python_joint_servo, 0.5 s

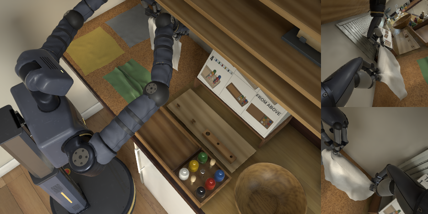R joints 109 -4 -97 51 -96 64 -138, 682 104 248, 6 2 -100, 96 29 6, 0, tips 15 39 125, 24 50 126, 8 50 126, -10 43 56, -22 42 51. L joints 82 43 -48 57 104 -81 -47, 668 284 239, 13 -25 -96, -48 83 -28, 0, tips 19 -52 120, 28 -58 126, 6 -49 123, -10 -43 56, -22 -42 51. Torso joints 700. Base. Camera 67 -691 1332, 27 42 -87, 84 -55 0
right.servo_j([1.908, -0.064, -1.689, 0.887, -1.677, 1.123, -2.401])
right.gripper.move(0.000)
right.move_thumb(0.015, 0.039, 0.125)
right.move_index(0.024, 0.050, 0.126)
right.move_middle(0.008, 0.050, 0.126)
right.move_ring(-0.010, 0.043, 0.056)
right.move_little(-0.022, 0.042, 0.051)
left.servo_j([1.430, 0.745, -0.838, 1.001, 1.820, -1.415, -0.820])
left.gripper.move(0.000)
left.move_thumb(0.019, -0.052, 0.120)
left.move_index(0.028, -0.058, 0.126)
left.move_middle(0.006, -0.049, 0.123)
left.move_ring(-0.010, -0.043, 0.056)
left.move_little(-0.022, -0.042, 0.051)
torso.move(0.700)
base.move(0.000, 0.000, 0.000)

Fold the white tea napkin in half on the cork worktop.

right.servo_j([1.880, -0.087, -1.693, 0.803, -1.694, 1.073, -2.457])
right.move_thumb(0.018, 0.063, 0.115)
right.move_index(0.020, 0.038, 0.120)
right.move_middle(0.005, 0.039, 0.120)
right.move_ring(-0.011, 0.043, 0.056)
right.move_little(-0.021, 0.041, 0.051)
left.servo_j([1.480, 0.634, -0.856, 0.779, 1.784, -1.443, -0.949])
left.move_thumb(0.019, -0.073, 0.107)
left.move_index(0.020, -0.038, 0.118)
left.move_middle(0.005, -0.038, 0.117)
left.move_ring(-0.010, -0.042, 0.056)
left.move_little(-0.022, -0.042, 0.050)
